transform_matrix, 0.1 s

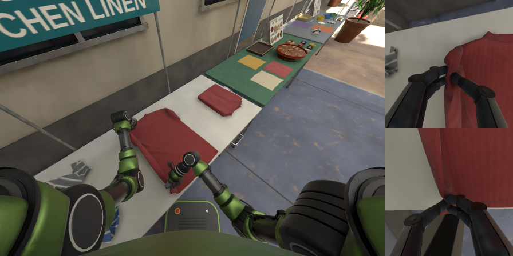R 257 112 849, -19 24 -95, 57 -77 -31, 0, tips 0 -9 144, 12 3 146, -12 3 145. L 600 464 878, 3 54 -84, 65 -65 -40, 0, tips 0 10 143, 12 -8 147, -12 -6 147. Base. Head 0 55. Camera 105 1 1632, 57 0 -82, 0 -100 0
right matrix: 0.802 0.565 -0.192 0.257 0.597 -0.765 0.242 0.112 -0.010 -0.308 -0.951 0.849; gripper: 0.000; thumb: 0.000 -0.009 0.144; index: 0.012 0.003 0.146; middle: -0.012 0.003 0.145
left matrix: 0.759 0.650 0.025 0.600 0.536 -0.647 0.542 0.464 0.369 -0.398 -0.840 0.878; gripper: 0.000; thumb: 0.000 0.010 0.143; index: 0.012 -0.008 0.147; middle: -0.012 -0.006 0.147
base: 0.000 0.000 0.000
head: 0.000 0.960

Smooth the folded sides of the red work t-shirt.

right matrix: 0.802 0.547 -0.242 0.269 0.597 -0.748 0.290 0.099 -0.022 -0.377 -0.926 0.848; thumb: 0.000 0.021 0.125; index: 0.012 -0.021 0.132; middle: -0.012 -0.019 0.132
left matrix: 0.782 0.623 -0.026 0.620 0.511 -0.617 0.599 0.443 0.357 -0.481 -0.801 0.874; thumb: 0.000 -0.019 0.125; index: 0.012 0.019 0.132; middle: -0.012 0.021 0.131
head: -0.001 0.957
